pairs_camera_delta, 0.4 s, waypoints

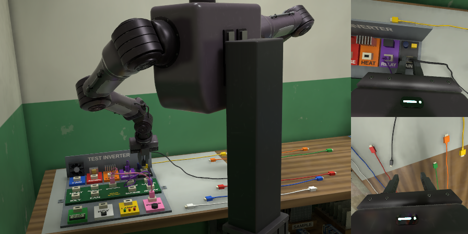R 244 94 1563, 4 97 23, 3 -23 97, 60. L -132 180 1589, -6 76 65, 98 -10 20, 17. Base. Camera 1442, -5 -97 -23

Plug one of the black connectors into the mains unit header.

R: position x=+1 y=+57 z=-38 rotation rx=+0.1 ry=+8.9 rz=+1.9 grip=-30 | L: position x=+1 y=+13 z=+3 grip=-17 | base forward=+0 left=+0 turn_left=+0.0
